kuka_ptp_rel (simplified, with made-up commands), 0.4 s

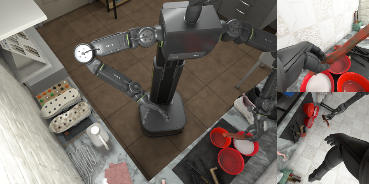R joints 51 85 -91 138 -39 -19 28, 421 -201 326, 91 0 -42, 0 100 0, 81, tips 13 -19 99, 18 97 99, 4 98 100, -10 98 98, -23 94 81. L joints 60 72 -97 100 3 -10 113, 519 305 209, 20 -48 -86, -98 -13 -15, 14, tips 14 -26 105, 19 -52 106, 5 -53 105, -9 -36 47, -18 -35 43. Torso joints 862. Base. Camera 763 -329 1271, -49 6 -87, 11 99 0

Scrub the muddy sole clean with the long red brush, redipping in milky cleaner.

L: PTP_REL {A1 -2.16, A2 -2.65, A3 -0.18, A4 -5.92, A5 6.09, A6 -4.56, A7 6.28}
L: GRIP(0.0)
